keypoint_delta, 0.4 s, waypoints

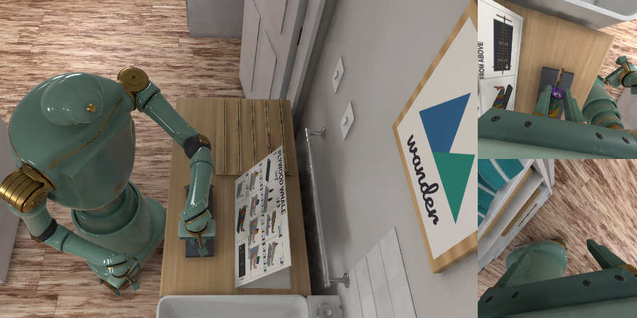R -349 1591 431, 0 100 0, -52 0 -86, 110. L -66 1269 475, 1 100 1, -100 1 -5, 24. Base. Camera 2200, 4 85 53, 100 -5 0

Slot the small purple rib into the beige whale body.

R500500500 L500531500508500499492500499 B500500500
